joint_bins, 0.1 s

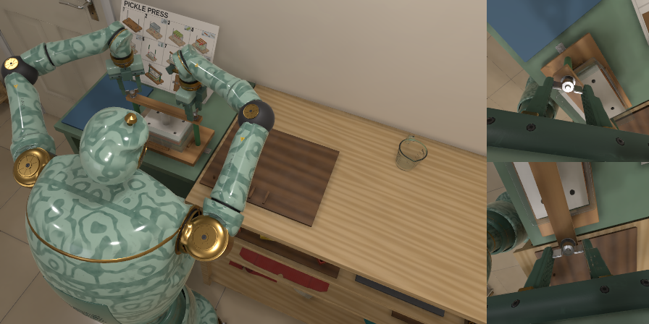R joints 125 5 -102 76 -98 105 -51, 507 20 188, 0 0 -100, 100 -6 0, 43. L joints 124 48 -99 97 -115 119 48, 512 259 192, 0 1 -100, 64 -77 -1, 43. Torso joints 259. Base. Camera -255 -451 1123, 55 21 -81, 39 -92 2

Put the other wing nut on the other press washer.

128 129 129 130 127 127 138 76 128 129 128 129 128 127 121 77 128 128 128 128
